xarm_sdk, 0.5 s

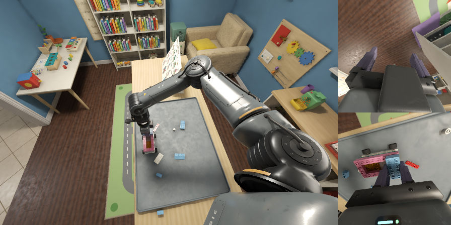R 492 -237 106, 0 0 -100, 68 -73 0, 30. L 207 611 97, 0 0 -100, 0 -100 0, 94. Base. Head -55 58. Camera 200 -57 832, 31 -44 -85, -82 -58 0
right.set_servo_cartesian([492.5, -237.1, 105.9, -179.9, -0.1, 43.1])
right.set_gripper_position(274)
left.set_servo_cartesian([206.8, 610.7, 97.4, 180.0, 0.0, 0.0])
left.set_gripper_position(850)
base.move(0.0, 0.0, 0.0)
head.move(-54.9, 57.7)

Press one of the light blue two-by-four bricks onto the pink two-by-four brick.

right.set_servo_cartesian([489.6, -237.4, 96.0, -179.8, 0.3, 43.1])
right.set_gripper_position(3)
left.set_servo_cartesian([206.6, 610.8, 97.6, 180.0, 0.0, 0.0])
base.move(-0.1, -0.1, 0.0)
